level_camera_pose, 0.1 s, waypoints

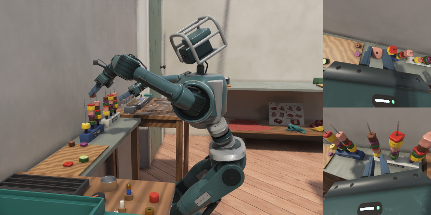R -254 314 1769, -84 50 -21, -24 1 97, 16. L -347 226 1432, -67 73 12, 16 -1 99, 30. Base. Camera 1264, 0 21 98, 100 0 0
R436578692416550479476501597016 L413557608433573512516499599030 B500500500

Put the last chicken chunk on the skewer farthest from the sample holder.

R436579692 L408557609433573512516499599028 B501501501
